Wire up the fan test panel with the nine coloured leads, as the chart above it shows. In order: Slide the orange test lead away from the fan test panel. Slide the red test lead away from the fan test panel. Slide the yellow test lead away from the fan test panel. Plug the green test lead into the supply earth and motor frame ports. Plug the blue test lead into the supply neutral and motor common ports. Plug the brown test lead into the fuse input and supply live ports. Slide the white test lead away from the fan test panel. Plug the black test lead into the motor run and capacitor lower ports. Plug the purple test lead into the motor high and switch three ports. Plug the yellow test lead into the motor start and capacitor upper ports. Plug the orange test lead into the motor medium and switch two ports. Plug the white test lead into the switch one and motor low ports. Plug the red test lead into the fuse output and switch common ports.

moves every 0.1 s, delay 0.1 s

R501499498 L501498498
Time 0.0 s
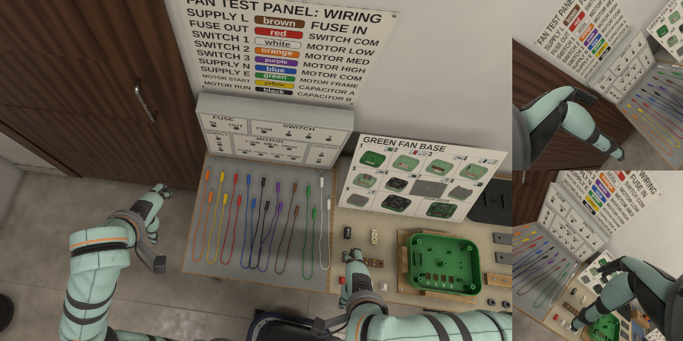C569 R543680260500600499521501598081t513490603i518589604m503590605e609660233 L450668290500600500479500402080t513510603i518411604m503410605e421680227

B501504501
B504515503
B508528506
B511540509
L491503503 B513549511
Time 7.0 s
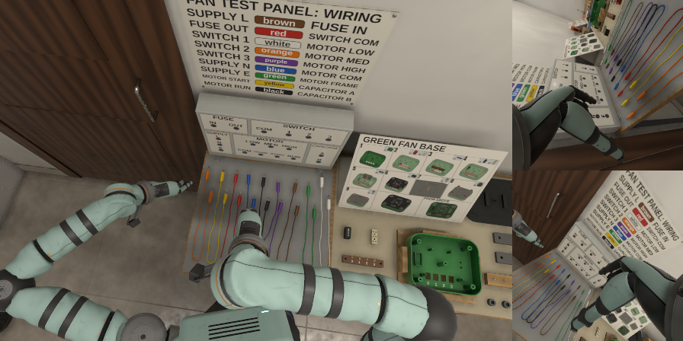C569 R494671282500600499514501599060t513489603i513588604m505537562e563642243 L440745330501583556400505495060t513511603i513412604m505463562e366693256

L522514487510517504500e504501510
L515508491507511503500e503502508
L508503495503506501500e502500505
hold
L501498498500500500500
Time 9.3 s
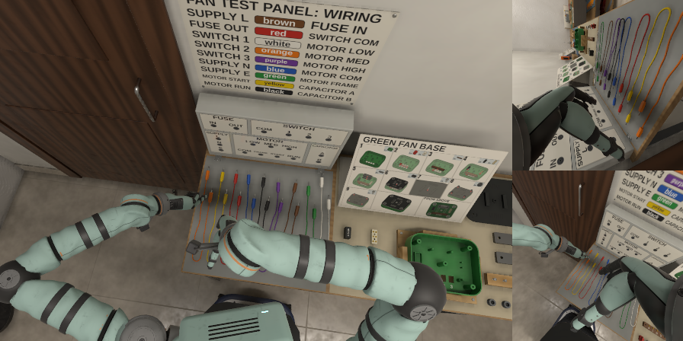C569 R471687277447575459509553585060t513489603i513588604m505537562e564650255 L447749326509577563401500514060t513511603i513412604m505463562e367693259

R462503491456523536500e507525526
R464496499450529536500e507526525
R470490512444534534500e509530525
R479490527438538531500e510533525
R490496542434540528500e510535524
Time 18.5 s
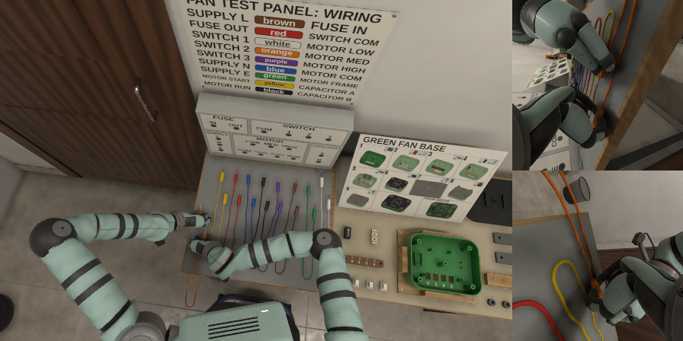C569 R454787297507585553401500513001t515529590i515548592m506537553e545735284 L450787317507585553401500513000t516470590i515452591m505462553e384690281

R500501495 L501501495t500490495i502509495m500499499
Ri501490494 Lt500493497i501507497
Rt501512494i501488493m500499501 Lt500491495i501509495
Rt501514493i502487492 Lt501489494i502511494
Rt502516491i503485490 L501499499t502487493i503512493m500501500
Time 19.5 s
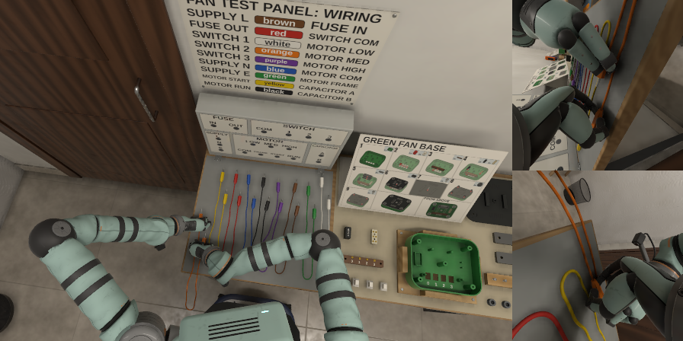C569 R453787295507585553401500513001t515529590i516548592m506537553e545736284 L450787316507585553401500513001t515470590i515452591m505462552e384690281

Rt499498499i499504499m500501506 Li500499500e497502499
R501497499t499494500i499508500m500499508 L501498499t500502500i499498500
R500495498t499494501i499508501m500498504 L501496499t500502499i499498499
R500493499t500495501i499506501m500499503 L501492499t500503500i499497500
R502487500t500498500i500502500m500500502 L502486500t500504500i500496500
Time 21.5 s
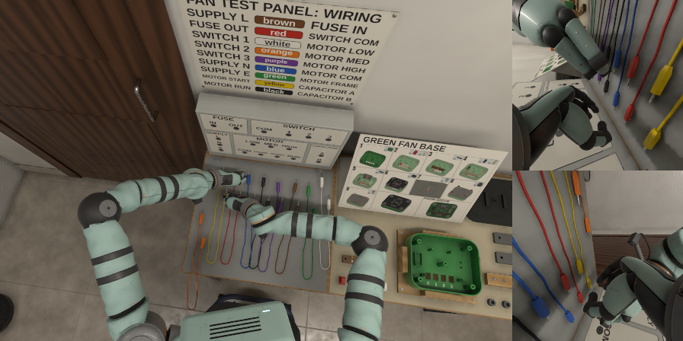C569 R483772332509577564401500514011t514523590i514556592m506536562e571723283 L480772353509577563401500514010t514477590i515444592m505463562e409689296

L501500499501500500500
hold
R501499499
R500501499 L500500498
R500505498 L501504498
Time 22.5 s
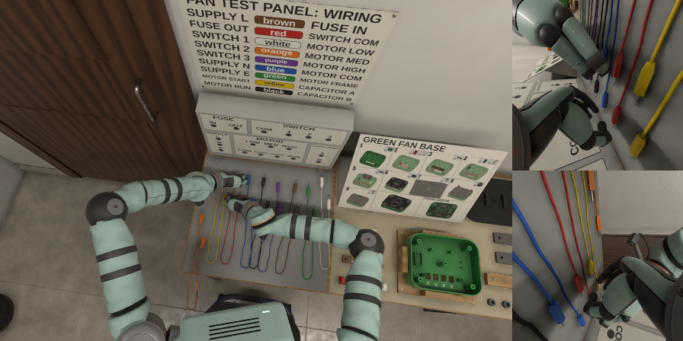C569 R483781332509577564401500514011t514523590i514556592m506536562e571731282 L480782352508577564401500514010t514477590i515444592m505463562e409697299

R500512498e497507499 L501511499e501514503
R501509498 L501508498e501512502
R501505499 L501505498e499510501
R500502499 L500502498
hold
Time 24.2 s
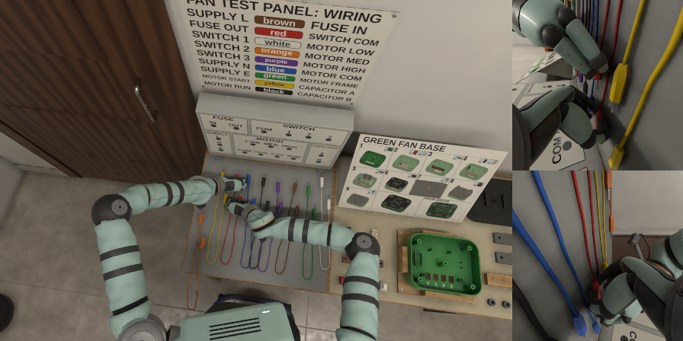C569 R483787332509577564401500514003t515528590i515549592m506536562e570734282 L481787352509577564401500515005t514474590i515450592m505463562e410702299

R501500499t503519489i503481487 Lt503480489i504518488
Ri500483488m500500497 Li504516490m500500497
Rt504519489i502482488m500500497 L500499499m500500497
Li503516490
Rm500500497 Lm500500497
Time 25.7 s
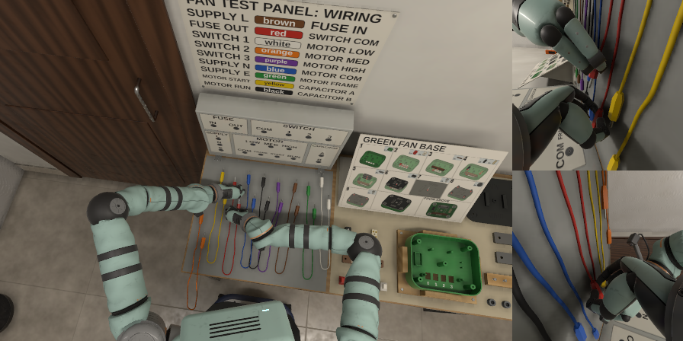C569 R482786322509578562401500514001t514528591i516547592m506537552e572735281 L479786343509578562401500514001t515470589i517452591m506462553e411694298

R496499465496500500500 L496499465495500501500t502485491i500515489
R496499465495500500500t502512494i501489493 L496499464495500501500t503483490i502517488e499491497
R495499466495500501500t502514493i501487492 L496499466496500501500
R495499468495500501500t503516491i502486490e496504500 L496500467495500501500t503481489i503518487
R497500471t502512494i502489494 L497501471
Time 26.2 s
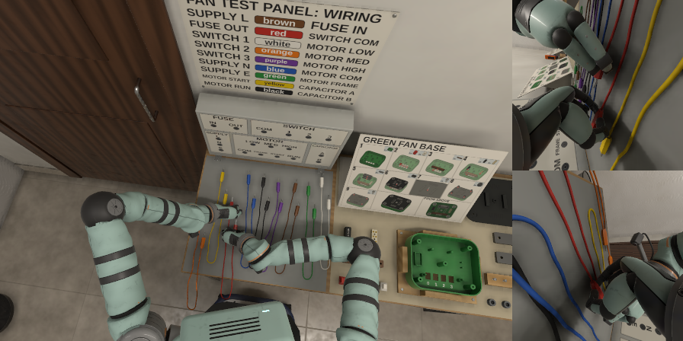C569 R479786302507583555401499514002t514528591i515547592m506538552e571739279 L476786322508583555401499514001t515471589i516452591m506462552e411686296

R497502476498500500500t502513493i503488493 L497501477498500500500
R498503483t501511495i501490495 L498502482
R499502489i501490494 L499502488t502485492i503515490
R500501493 L500502493t501489495i502512494m500500499
R500500496 Lt501492497i502509496
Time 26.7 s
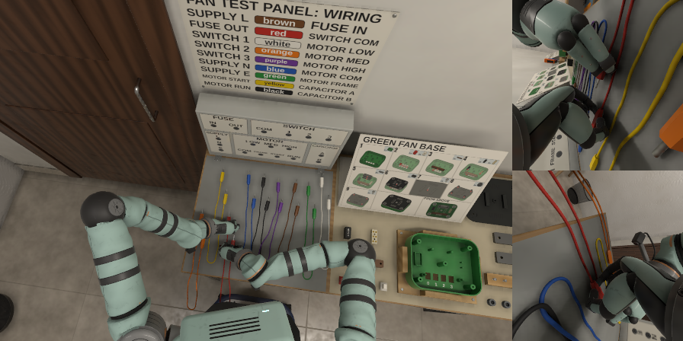C569 R478787292507585552401500514002t515528591i516547592m506538552e570743278 L475787313507585553401500514000t515470589i516452591m506462552e412685296

Rt502512494i501489494 Lt501491496i501510495m500499500
Rt502514492i501487492 Lt501488494i501512493m500500501
Rt502516491i502485491 Lt502486492i502513492
Rt503518490i504484489 Lt502484491i503515491
R500499500t502517490m500500501 Lt501489495i502510495
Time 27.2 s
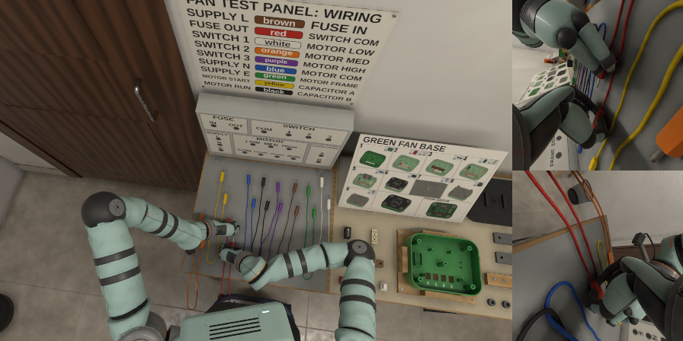C569 R478787291507585552401500514002t514528591i515547592m506538552e570743278 L475787312507585553401500514001t515471590i515453591m506462552e412685296

R500498500t502511494i502491494m500499503 L500498499t500497499i500503499
R501497499t500501499i500502498m500500506 L501498499t500501500i500499500
Rt500495501i499508500m500499508 L501498499t500502500i499498500
R500496499t500494501i499509500m500499507 L501496499t500502500i500498500
R500494499t500494500i499508500 L500493499t500502500i500498500
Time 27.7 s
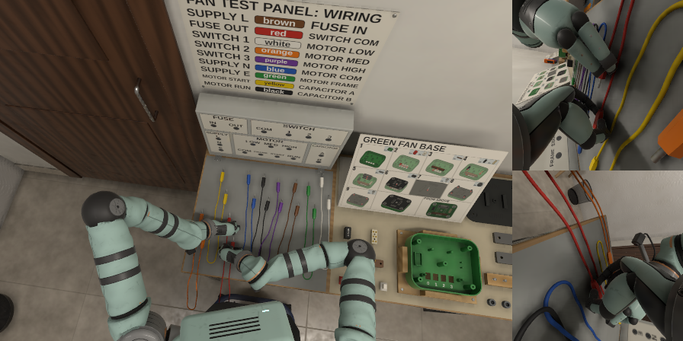C569 R478787291507585552401500514004t515527591i515550591m506537558e570743278 L475787312507585552401500514004t515473591i515451592m506462552e413685296

R500490499t500498499i500503500 L500489500t499505501i499494500m500500502
R500482501 L500482501t499504500m500501505
R500475506501500500500i500499500 L500476506t500502500m500502506
R499470516502500500500i500499500 L499470516502500500500m500501506
R498468527503500499500 L498468526503500500500m500500505
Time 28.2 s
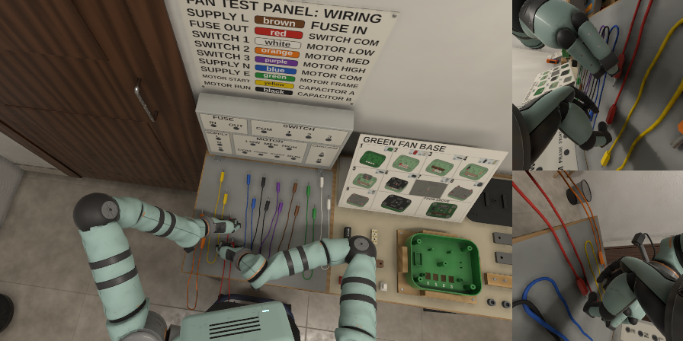C569 R477778294507584553401500514011t514523590i515556591m506536562e569735281 L475778315507585553401500514010t514477591i514445592m506464558e410676291

R497469534503500499500 L497470533503500500500
R495473538504500500500 L495474538504499499500
R493480541504500500500 L492481541504499499500m500500501
R491489543504500500500 L490489541504500500500
R490501542505500500500 L489501540505500500500
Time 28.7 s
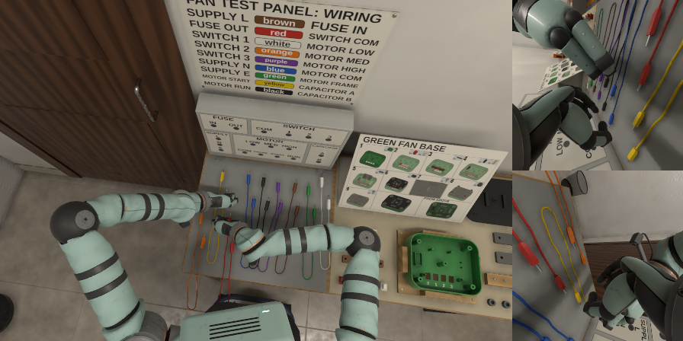C569 R474765315508581558401500514010t514523590i515556591m506536562e566724285 L472765335508581558401500514010t515477591i514444592m506463562e400678287

R491510537505500500500e486505502 L489510536504499499500
R495515529504500500500 L493514529504499499500
R499515522503500500500 L498514521
R501511513502500500500 L501511512503500500500
R501507506502500500500 L502506506
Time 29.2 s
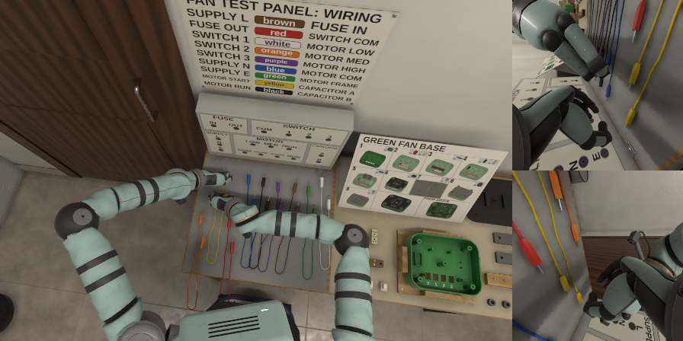C569 R471771333509577563401500514010t514523590i515556591m506536562e561728285 L467771353508578563401499513010t515477591i514444592m506464562e396693291

R501503502 L502502501
hold
hold
R500502498 L501502499
R500507497 L501507499
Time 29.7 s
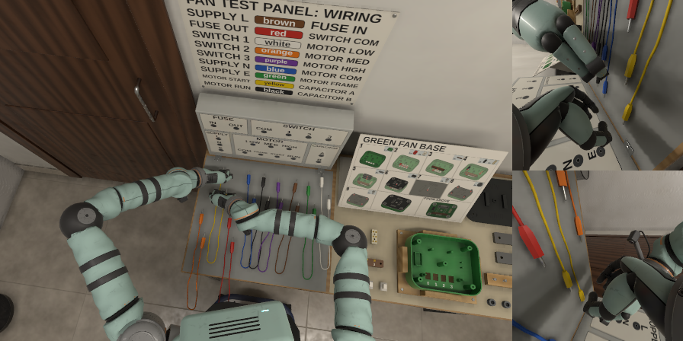C569 R471773334509576564401500514010t514523590i515556591m506536562e560729285 L467773354508577564401499513010t515477591i514444592m506464562e396695292

R500514497 L501513499500501500500
R500519497 L501518498
R500519498 L501519498
R500517498 L501517498
R501514498 L501514498
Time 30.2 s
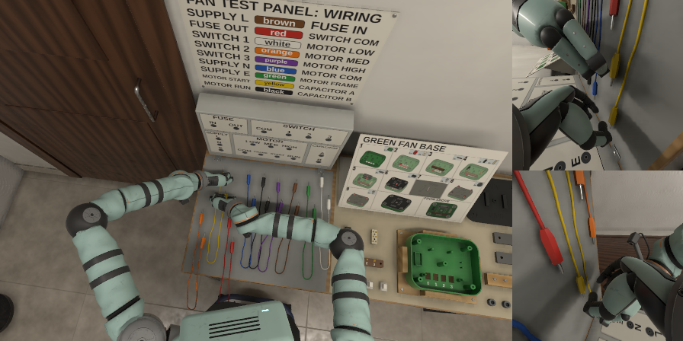C569 R471782334509576564401500514010t514523590i515556591m506536562e559736283 L468782354508577564401499514010t515477591i514444592m506464562e396704294

R501511498 L501511498
R501507499 L501506499
R501504499 L501503498
L501501498
hold
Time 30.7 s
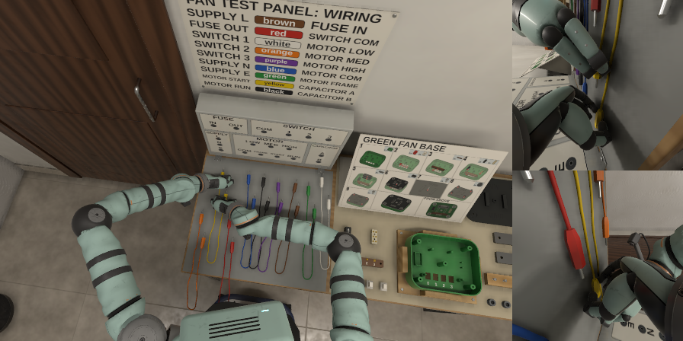C569 R471787333509576564401500514010t514523590i515556591m506536562e559739282 L467787354508577564401500514010t514477590i514444592m506464562e396707294

hold
Ri500499500 Lt500499500i500501500
Rt500504500i500495500 Lt501495500i501505500
R501499499
Rt500504500i500495500
Ri500495500 Lt500498500i500505500
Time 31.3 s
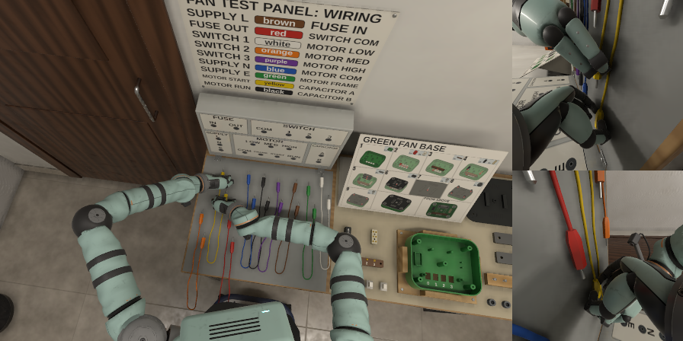C569 R471787333509576564401500514005t514526590i515552591m506536562e559739282 L468787354509577564401500514005t515473590i515448591m506464562e396707294

Rt500502500 Li500505500
Ri500499500 Lt500499500
Rt501503498i501495497 Lt500501499i500501499
Rt502512494i503487493m500500498 Lt501493496i502508496m500500499
Rt503518489i504481488m500500497 L500501499t502486492i503514491m500500497
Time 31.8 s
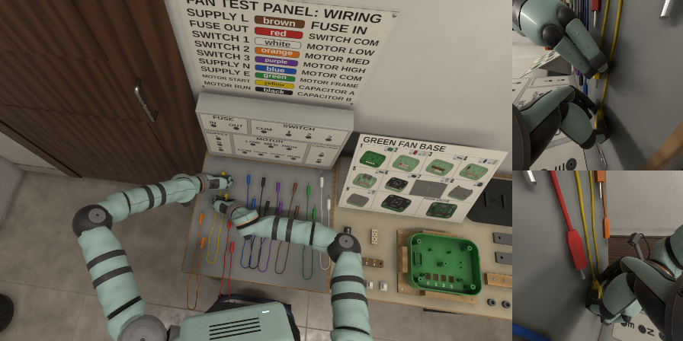C569 R471787333509576564401500514002t515528590i515549591m506536562e559739282 L468787354509577564401500514003t514472590i515450591m506464562e396707294

Rt503519489i504482488 Lt503482490i504517489
R500500499i504482488m500500497 Li503516490m500500497
Rm500500497 Lt502482490i503516490m500500497
Lt503482490
Rt502519489i504482488m500500497 Lm500500497
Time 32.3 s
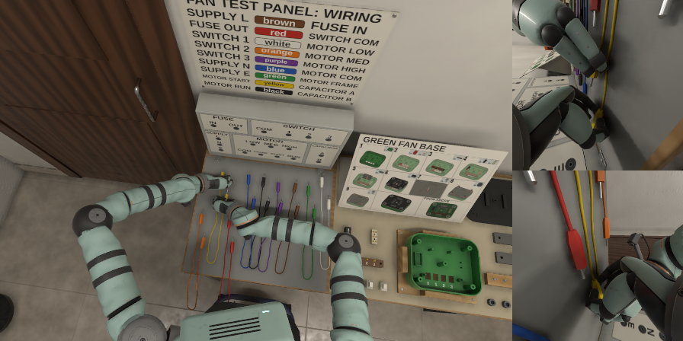C569 R471787333509576564401500514000t515529590i516547591m506536557e559739282 L468787354508577564401500514000t515471589i516452590m506463557e396707294

hold
hold
R500499498i504481487m500501498 L500499496i503517490m500500498
R500497495 L500498494
R499495490t503520488 L499496489
R498493485m500501499 L499494484m500499499
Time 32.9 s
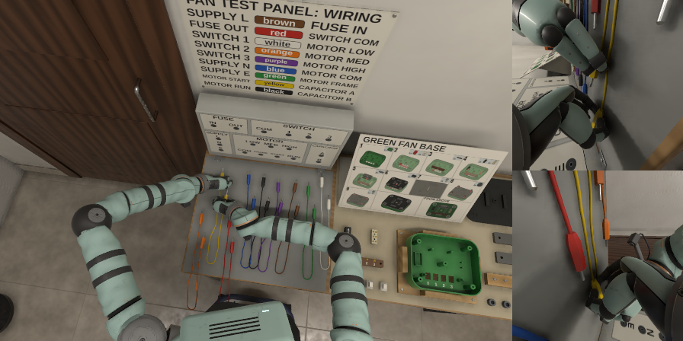C569 R471787332509576564401500514001t515529590i516547592m506537554e559739282 L467787353509577564401500514000t515471590i516452591m506463554e396705294

R498494478498501500500t502516491i503484490m500501499 L499494478499500500500
R498496472496501501500t501512494i502488493m500501498 L498496472497500500500
R497498469496500501500t501510495i502490494m500500499 L497497468495500501500
R496499467496500500500 L497498466495500501500
R496499465496500500500 L497498465496500501500
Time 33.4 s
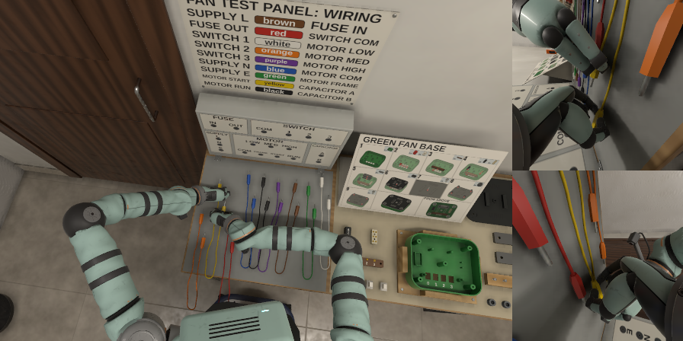C569 R469785320509579561401500514001t515529590i516547592m506538552e560742281 L466786341508579561401500514001t515471590i516452591m506462553e397696292

R496499465495500501500t501512494i502488493 L496499465496500501500
R496499466495500501500t501511495i502489494e497505498 L496499466495500501500e496493495
R496499467496500500500t501512494i502488493e496504499 L497499467495500501500e496495496
R496500472497500500500 L498501472496501501500e499496498
R497502478t502514492i501487491m500500501 L498502478e502498500
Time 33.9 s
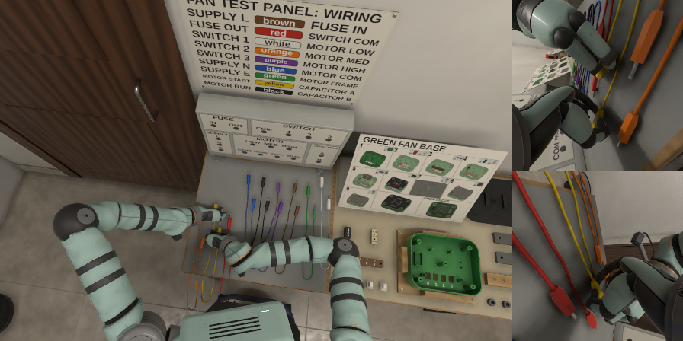C569 R466786301508584554401500514001t514529591i517547592m506538552e559745280 L463786322507584554401500513001t515471590i516452591m506462553e396689290

R499503484t502512494i502489493 L499502483t502483489e502500501
R500503489t502510495i502490494 L500502489500500500500t501487493i502513492m500499499
R500500494 L500500494t500491496i501509495m500499498
R500499497 Lt500493496i501507495m500500499
Lt501491495i502509495
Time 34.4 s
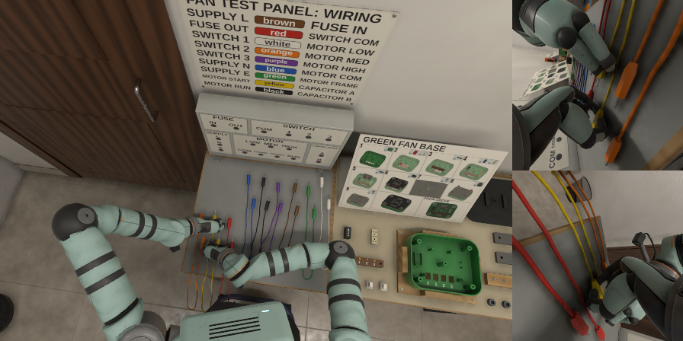C569 R465787293508585553401500514002t515528591i515547592m506538553e557749278 L462787314507585553401500514001t515471590i515452591m506462552e396688289

Lt501492496i502508496
Rt501512494i502489493 Lt501493497i501507497
Rt501509496i502491495m500499501 Lt500497499i500503499
R501498499t500503498i500499497m500499504 L501498499t499500500i499500500
R501498498t500496500i498506499m500498507 Lt500501500i500499500
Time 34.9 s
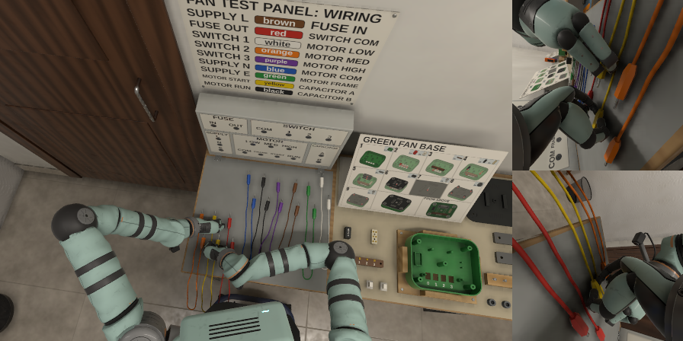C569 R465787293508585553401500515001t515529591i517547592m506538553e557749278 L462787314507585553401500514002t515471590i516452591m506462552e396688289

Rt500495500i498508499m499499507 Lt500501500i499498500
R500495499t499495500i498508500m499500505 L501495499t500502499i499498499
R500491499m500501503 L501491499t500504501i499496500
R502485500t500499500i500501500 L502485500t500504500i500495500m500501504
R503479502m500500501 L503479502t500502500m500501507
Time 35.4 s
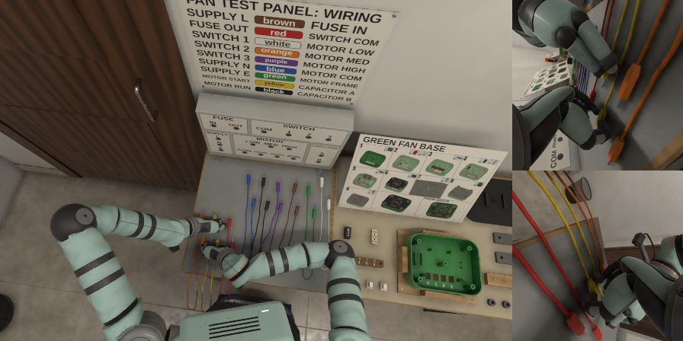C569 R465785293508585553401500514011t514523590i514556591m505537561e557747279 L462785314507585553401500514007t515475590i515448591m506462552e396685288

R507473509501500500500 L510473509i500498500m500501507
R513469518502500500500 L518469518m500500506
R518469525503500500500 L525470525501500500500
R521473528504500500500 L529473528m500500503
R524478528505500499500 L532477528502500500500
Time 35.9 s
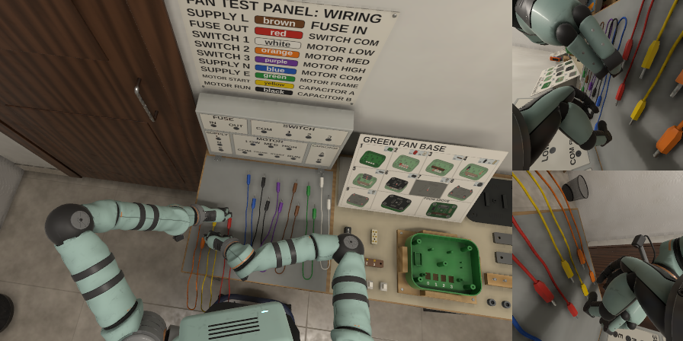C569 R471770303508583556401500514010t515523590i515556591m505537562e565736282 L471770324507584553401500514009t515476590i515445591m506463561e404675287

R525482527505500499500 L535482527
R527489525504500500500 L538489525
R530496524504500500500 L541496523502500499500
R530503523505501499500 L541503521
R527509522505501499500 L539509521502500500500
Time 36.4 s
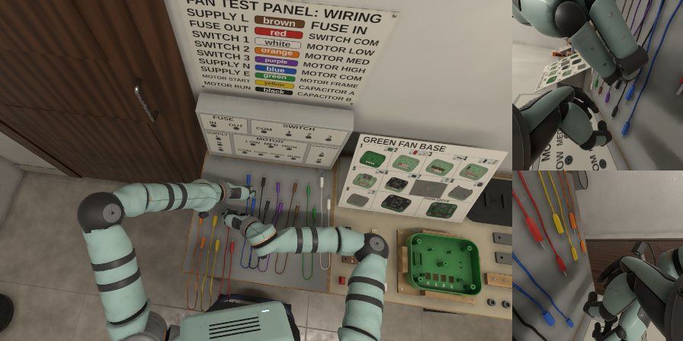C569 R485764317508578562401500514010t515523590i515556591m505537562e577731280 L489764337507583555401500514009t515476590i515445591m506464562e419674292

R521513521504500499500 L531513521
R515514519503500499500 L520515519502500499500
R508512515503500500500 L511513514
R504508509502500500500 L505509509
R502504504 L501505504
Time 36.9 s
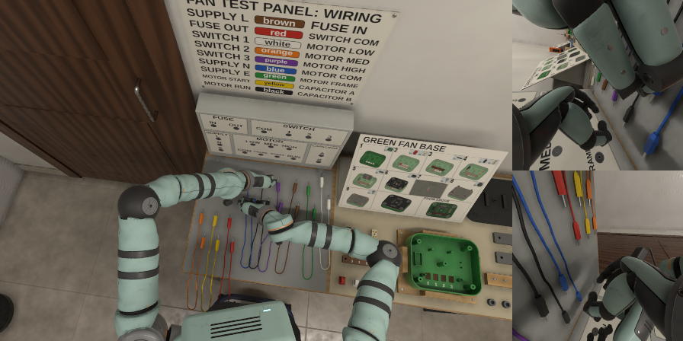C569 R496771329510573567401500514010t515523590i515556591m505537562e584735275 L505772349508582556401500514009t515476590i515445591m506464562e433686300

hold
hold
hold
hold
R499499499
R498499499 L499499499
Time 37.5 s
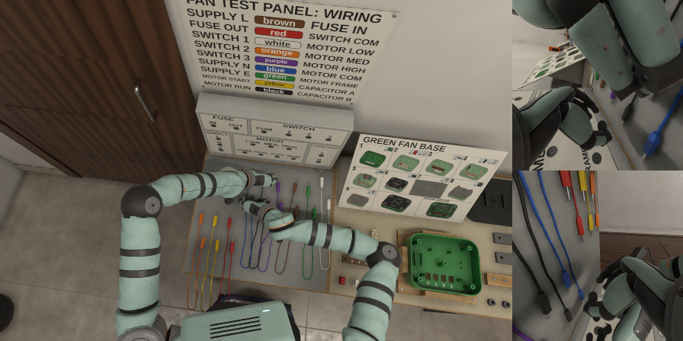C569 R496772330510573567401500514010t515523590i515556591m505537562e584736275 L505773350508582557401500514009t515476590i515445591m506464562e432687300

hold
hold
R500502498 L499502499
R501507498 L498507498
R501514498501501500500 L498514498
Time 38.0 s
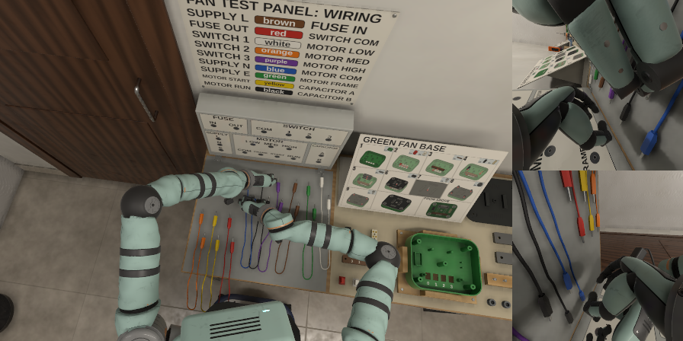C569 R496774329510573567401500515010t515523590i515556591m505537562e584737275 L504775350508582557401500514009t515476590i515445591m506464562e432688300

R501519498 L499519498
R500519499 L500519498
R500518499 L500517498
R500514498 L500514498
R500511498 L500511498
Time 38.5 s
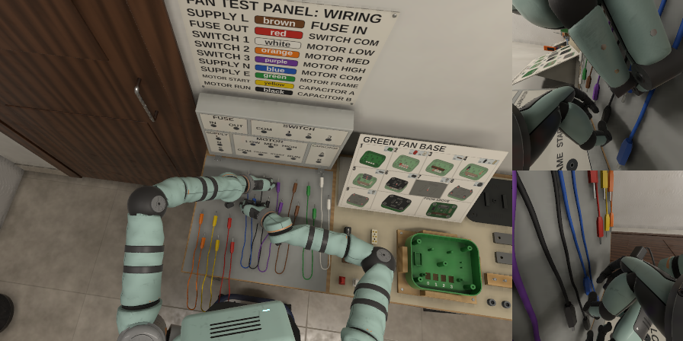C569 R496785329510573568401500515010t515523590i515556591m505537562e583744272 L504785349508582557401500514009t515476590i515445591m506464562e433696302

R499507499e497501501 L501507498e506507501
R497504499e496499502 L502503498e507504501
Re497501501 L501501498t500500501i500499501e503505501
Li499498501e500505501
Ri499500501 L500501499t500501501
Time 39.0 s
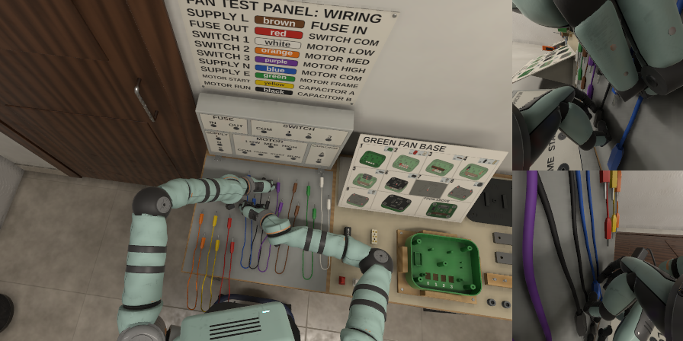C569 R495787329510573568401500515010t514523590i514555591m505537562e582745272 L505787349508582557401500514009t514476590i515446591m506464562e435697302

hold
Rt501503500i500498500 Lt501498501i500501501
Rt501505500i501495500 Lt500496501i500504501
R500500500
Rt500503500i500495500 Lt501496500i501504501
Rt500502500i500495500 Li501504501
Ri500495500 Li501505501
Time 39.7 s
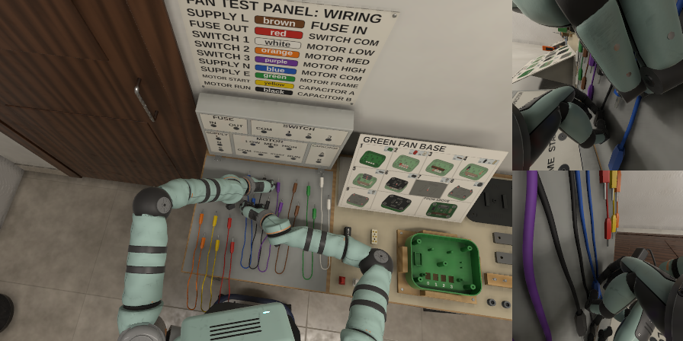C569 R495787329510573568401499515004t514527591i515551592m505536562e582745272 L505787349508582557401500514003t514472591i515449592m506464562e435697302

Rt500498500i500499500 Lt500500499i500503499
Rt501506497i502492496m500500499 Lt501492495i502509494m500500498
Rt502514492i503485490m500500497 Lt502485491i503515490m500500497
Rt503520488i505480486 Lt503483490i504516490
Ri504481487m500500497 L499501498t503482490i503517490m500500497
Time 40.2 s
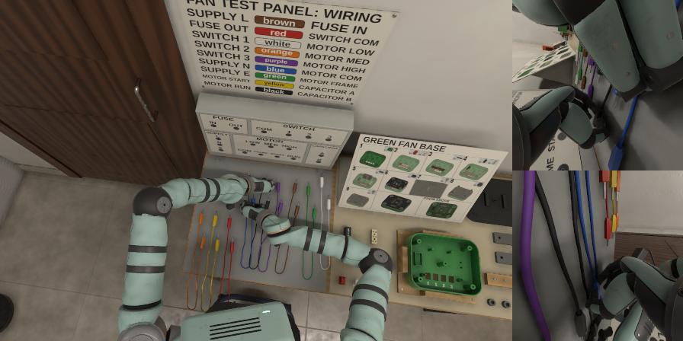C569 R495787329510573568401499515002t515528590i516548591m505536560e582745272 L505787349508582557401500514001t515471589i516451590m506463560e435697303

Rm500500497 Lm500500497
R501500499
Rm500500497 Lm500500497
Rt503519488i504481487
L499501498
Rt503520488m500500498 Lm500500498
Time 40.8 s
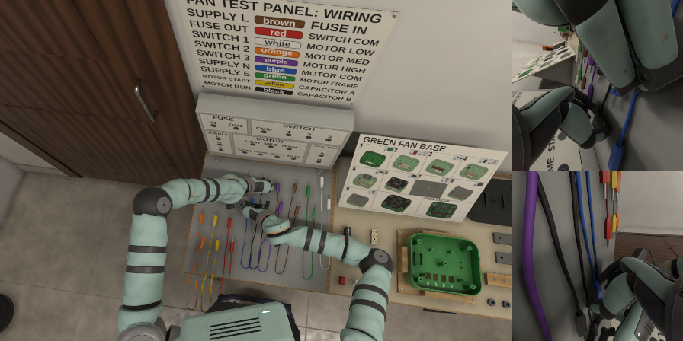C569 R495787329510573568401500515001t514529590i515548591m505537555e582745272 L505787349508582557401500514000t515471589i516452590m506463555e435697302

R501496500 L499500499
R502491500 L500499499
R504486499t503519488i504481487m500501499 L499498499m500499499
R506484498t502515492i503485491m500501498 L498497499
R509484498t501510494i502489494 L497496499t502484491i503515491m500499499
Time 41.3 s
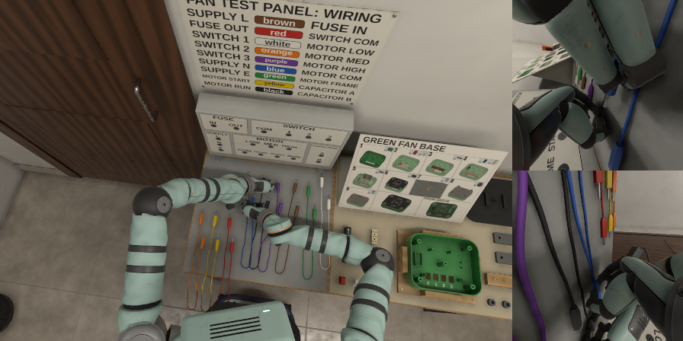C569 R496783329510573568401500515002t515528591i516548592m505537553e584742273 L504787349508582557401500514000t515470589i516452591m506463553e435697302

R511486497m500501499 L495496499t500489494i502512493m500499499
R513489497t501510494 L491495499t500493496i501508496m500499498
R513492498 L487494499t500494497i501507496m500500499
R509495498 L484491499
R506497498 L481489500
